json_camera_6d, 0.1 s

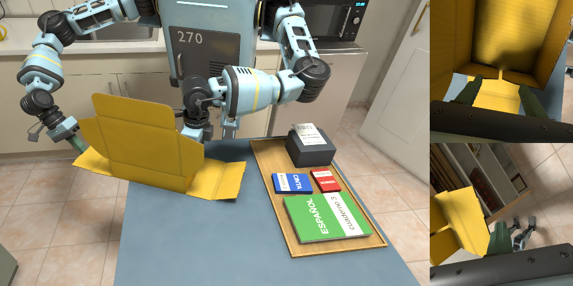R -453 29 916, 50 75 43, -82 25 52, 0. L -55 38 778, -4 77 64, 28 -61 74, 69. Base. Camera 612, 3 -77 -64
{"right": {"position": [-0.453, 0.029, 0.916], "rotation": [-0.288, 0.609, -0.739, -0.817, 0.247, 0.521], "gripper": 0.000}, "left": {"position": [-0.055, 0.038, 0.778], "rotation": [-0.959, -0.208, 0.191, 0.280, -0.606, 0.744], "gripper": 0.069}, "base": [0.000, 0.000, 0.000]}

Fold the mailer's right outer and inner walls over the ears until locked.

{"right": {"position": [-0.438, 0.032, 0.913], "rotation": [-0.285, 0.607, -0.742, -0.809, 0.263, 0.526], "gripper": 0.000}, "left": {"position": [-0.054, 0.042, 0.782], "rotation": [-0.960, -0.205, 0.192, 0.279, -0.613, 0.739], "gripper": 0.070}, "base": [0.000, 0.000, 0.000]}
